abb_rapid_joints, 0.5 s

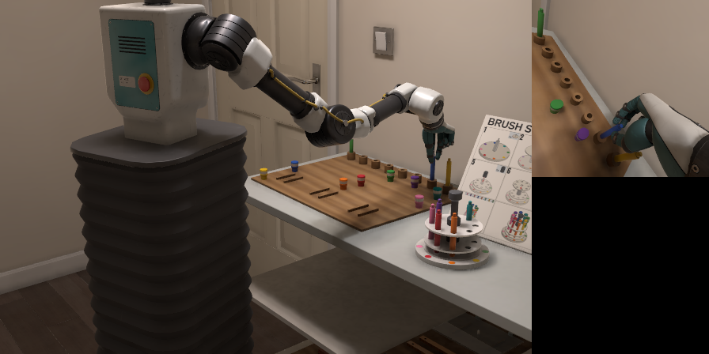R joints 39 24 60 31 -59 -19, 635 -426 103, 11 0 -99, 99 8 11, 12, tips 15 33 124, 24 60 126, 6 61 125, -10 40 66, -21 39 59. Torso joints 402. Base. Camera -1174 -1105 691, 78 54 -32, 56 -82 -3
MoveAbsJ [39.2,23.7,59.6,31.2,-58.7,-19.0], vmax, fine, tool0;
g_MoveTo 12.5;
Set_thumb [15.4,33.0,124.3];
Set_index [23.8,59.7,125.7];
Set_middle [5.9,61.4,125.1];
Set_ring [-9.6,39.8,65.6];
Set_little [-21.4,39.0,59.3];
Set_torso [402.0];
Set_base [0.0,0.0,0.0];

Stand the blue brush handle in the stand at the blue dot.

MoveAbsJ [39.3,23.9,60.4,31.1,-59.5,-18.6], vmax, fine, tool0;
g_MoveTo 0.0;
Set_thumb [15.2,39.3,123.3];
Set_index [23.3,52.6,125.1];
Set_middle [5.9,56.9,124.5];
Set_ring [-9.6,39.7,65.6];
Set_little [-20.7,38.7,59.5];
Set_base [0.1,0.0,0.0];
